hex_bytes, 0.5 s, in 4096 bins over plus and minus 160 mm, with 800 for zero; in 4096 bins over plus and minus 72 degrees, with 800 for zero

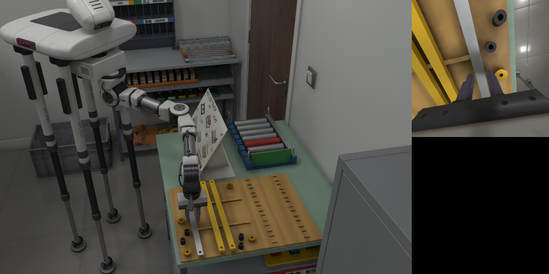R -71 1130 1165, -1 100 0, -98 -1 -19, 30. Base. Camera 1169, -1 54 84, 100 2 0

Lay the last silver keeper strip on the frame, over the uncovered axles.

7F680884980B7F880FE10800800800
